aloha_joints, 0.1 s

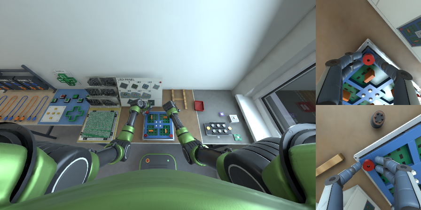R joints -19 7 77 -32 -59 -124, 539 -116 902, -2 0 -100, -90 44 1, 30, tips 0 -25 145, 12 23 147, -12 23 147. L joints -8 8 76 32 -58 124, 542 105 903, -1 1 -100, 60 -80 -1, 30, tips 0 24 145, 12 -23 147, -12 -23 146. Torso joints 827. Base. Head 0 60. Camera 100 0 1815, 50 0 -87, 0 -100 0
[-0.145, 0.137, 1.326, 0.556, -1.015, 2.168, 0.24, 0.000, 0.024, 0.145, 0.012, -0.023, 0.147, -0.012, -0.023, 0.146, -0.332, 0.126, 1.338, -0.562, -1.026, -2.164, 0.24, 0.000, -0.025, 0.145, 0.012, 0.023, 0.147, -0.012, 0.023, 0.147, 0.827, 0.000, 0.000, 0.000, 0.000, 1.049]

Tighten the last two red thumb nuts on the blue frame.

[-0.168, 0.107, 1.360, 0.459, -0.900, 2.387, 0.24, 0.000, 0.024, 0.145, 0.012, -0.023, 0.147, -0.012, -0.023, 0.146, -0.303, 0.097, 1.372, -0.454, -0.907, -2.391, 0.24, 0.000, -0.025, 0.145, 0.012, 0.023, 0.146, -0.012, 0.023, 0.147, 0.827, 0.000, 0.000, 0.000, -0.001, 1.049]
